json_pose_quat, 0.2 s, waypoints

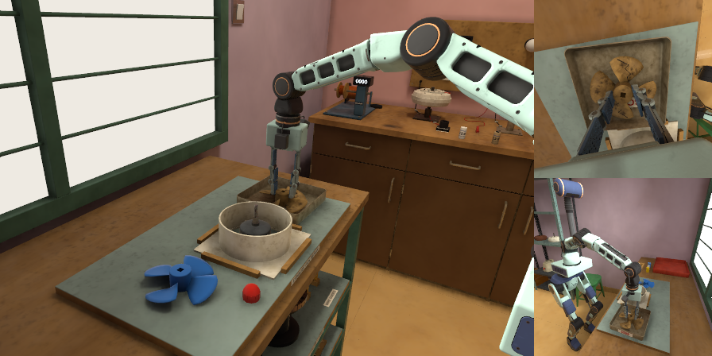R 685 -135 69, 1 0 -100, -95 -31 0, 40. Base. Camera 93 664 510, 58 -71 -39, -76 -64 4
{"arm": {"position": [0.685, -0.135, 0.069], "rotation": [0.001, -0.810, 0.586, -0.003], "gripper": 0.040}, "base": [0.000, 0.000, 0.000]}

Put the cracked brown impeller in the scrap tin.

{"arm": {"gripper": 0.056}}
